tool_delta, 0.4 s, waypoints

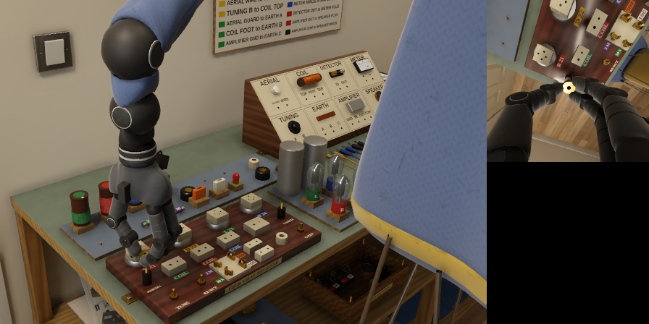R -152 571 790, 1 100 1, 90 -1 -43, 12, tips 0 -20 177, 15 17 178, -15 13 178. Base. Camera 670, 2 44 90, 100 -4 0

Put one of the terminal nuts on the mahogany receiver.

R500500509500500500488t500508497i500491496m500496499 B500500500
